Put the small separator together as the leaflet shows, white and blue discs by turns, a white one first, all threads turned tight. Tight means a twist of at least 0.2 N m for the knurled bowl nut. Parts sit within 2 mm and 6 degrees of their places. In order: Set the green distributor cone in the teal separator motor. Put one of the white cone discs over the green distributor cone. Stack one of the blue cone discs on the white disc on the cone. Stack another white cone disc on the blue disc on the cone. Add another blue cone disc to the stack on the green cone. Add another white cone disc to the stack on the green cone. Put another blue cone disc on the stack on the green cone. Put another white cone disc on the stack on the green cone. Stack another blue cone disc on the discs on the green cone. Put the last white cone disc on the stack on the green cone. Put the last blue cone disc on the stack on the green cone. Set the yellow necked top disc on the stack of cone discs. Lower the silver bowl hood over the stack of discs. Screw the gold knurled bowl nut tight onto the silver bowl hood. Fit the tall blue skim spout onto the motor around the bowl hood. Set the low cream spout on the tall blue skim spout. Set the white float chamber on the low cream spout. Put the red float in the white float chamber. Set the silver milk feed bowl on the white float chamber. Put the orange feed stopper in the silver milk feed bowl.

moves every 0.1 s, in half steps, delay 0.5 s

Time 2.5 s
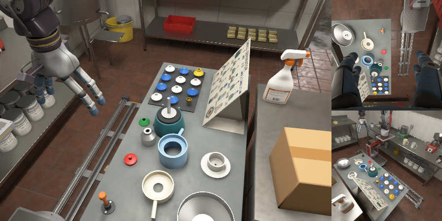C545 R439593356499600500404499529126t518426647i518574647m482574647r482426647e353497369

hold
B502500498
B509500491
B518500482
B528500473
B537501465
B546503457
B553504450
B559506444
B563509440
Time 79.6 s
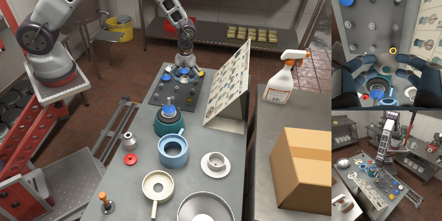C545 R517666466500600501598500480038t518472631i518526630m482527630r482472630e459529461

R462490420
R469518437t500503498i500496499m500495499
R480534459
R489532477
R496522491
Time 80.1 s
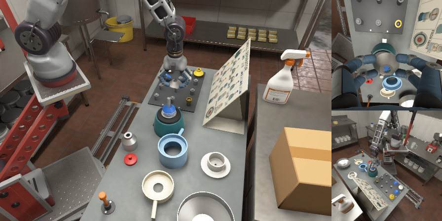C545 R505654442500600501598500480038t518472631i518526630m482527630r482472630e447517447

hold
hold
hold
R498522501
R498542501
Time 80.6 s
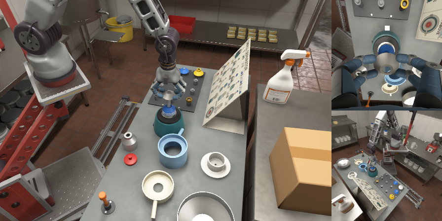C545 R500660431500600500598500480038t518472630i518526631m482527631r482472630e448519441

R498542501
R500528500
R500530500
R502536499
R500540500
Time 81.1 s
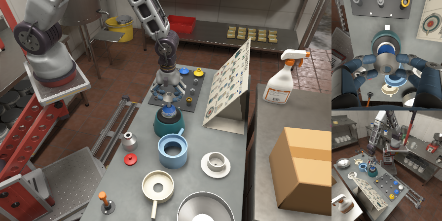C545 R500664431500600500598500480038t518472630i518526631m482527631r482472630e451522441

R500538500
R498528501
R500516500
hold
hold
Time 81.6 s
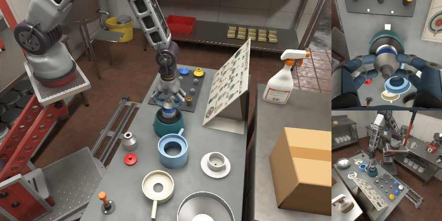C545 R500673431500600500598500480038t518472630i518526631m482527631r482472630e456528440

hold
hold
Rt500502500i500498500m500497499r500503499
R500496500t500499500i500499500m500499500r500501500
Ri500501500m500501500r500499500
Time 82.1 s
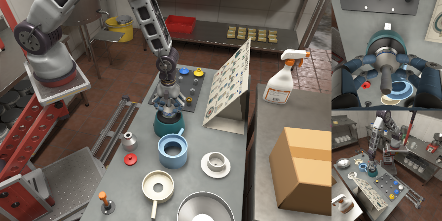C545 R500677431500600500598500480038t518472630i518526631m482527631r482472630e459531439

R500494500
R500492500t500499500i500502500m500502500r500498500
R500488500t500498500i500502500m500502500
R500482500t500494502i500506501m500506501r500494504
R500472500t500492507i500509506m500509506r500492508
R501450502t500495506i500508507m500508507r500492508
R500430506t500498504r500497504
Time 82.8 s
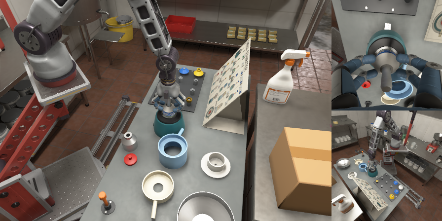C545 R500676431500600500598500480040t518471630i518527631m482528631r482471630e458530439

R499426526
R498440550t500499501
R498472578t500500501
R497502596t501500500
R494524605t500499500
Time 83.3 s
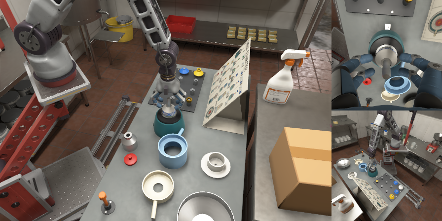C545 R500668432500600500598500480058t518463637i518537637m482537637r482462638e452523441

R493532608t500499500
R495536607
R497536607
R497536607
R495536607
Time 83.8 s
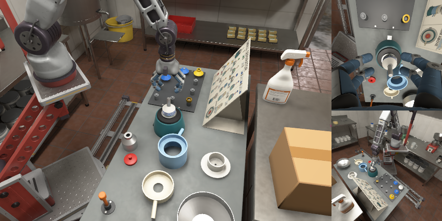C545 R499659449500600500598500480058t519463638i518537638m482538638r482462638e448518453

R495536607
R495536607
R497536607
R494538605
R496540605
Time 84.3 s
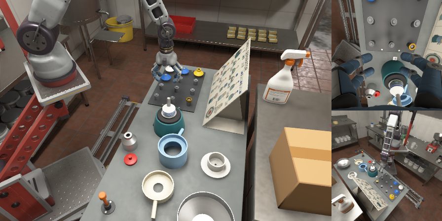C545 R498669478500600499598500480059t519462638i518537638m482538638r482462638e453525471

R496542600
R497548581
R497552557
R498546533
R499532513
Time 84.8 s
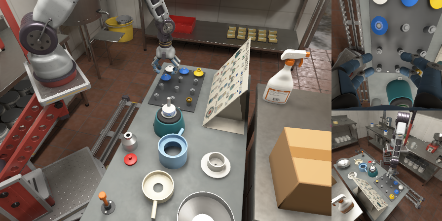C545 R496678506500600499598500480059t519462638i518537638m482538638r482462638e456534490

R499516503
hold
R500500500
hold
R500504500
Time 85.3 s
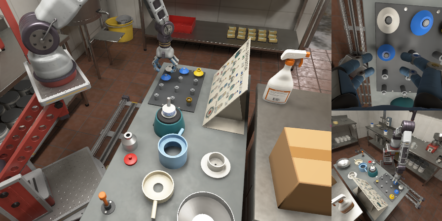C545 R496690522500600499598500480059t519462638i518537638m482538638r482462638e458545501

R500524500
R502542499
R502540499
R500524500
R500522500
R500530500
